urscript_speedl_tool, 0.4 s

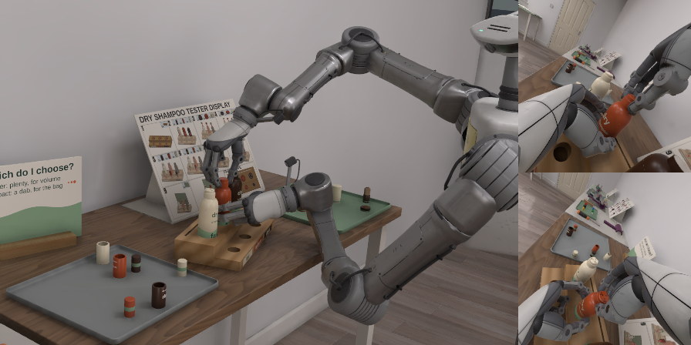R -50 496 1595, 1 100 1, -82 1 -57, 19, tips 16 33 134, 25 69 135, 6 67 134, -11 45 61. L -45 570 1589, -83 38 41, 44 0 90, 38, tips 14 -23 134, 26 -76 135, 6 -77 135, -11 -46 60. Base. Camera 1497, 2 28 96, 100 -7 0

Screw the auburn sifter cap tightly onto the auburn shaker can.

speedl(in_tool([0.001, -0.004, 0.000, 0.00, 0.01, 1.79]), a=5) # right
rq_move(245) # right
set_thumb([0.000, 0.003, 0.000]) # right
set_index([0.000, -0.003, -0.002]) # right
set_middle([0.000, 0.000, 0.000]) # right
set_ring([0.000, 0.000, 0.000]) # right
speedl(in_tool([0.000, 0.001, 0.001, 0.00, 0.00, 0.00]), a=5) # left
rq_move(198) # left
set_thumb([0.000, 0.000, 0.000]) # left
set_index([0.000, 0.000, 0.000]) # left
set_middle([0.000, 0.000, 0.000]) # left
set_ring([0.000, 0.000, 0.000]) # left
set_base([0.000, 0.000, 0.000])
